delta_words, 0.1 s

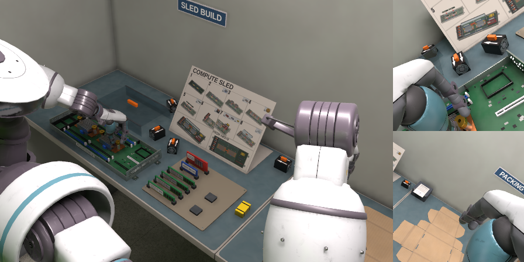R 266 602 613, 0 100 0, 67 0 75, 119, tips 21 -14 152, 30 130 154, 6 130 155. L -292 1074 1346, -1 100 0, -66 0 -75, 0, tips 8 -46 154, 36 -70 155, 9 -56 91. Base. Camera 1133, 1 60 80, 100 -2 0

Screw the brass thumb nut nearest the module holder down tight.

R away 1t500500500i500500500 L down 1 away 1t495502500i505497500m500500500 B500500500
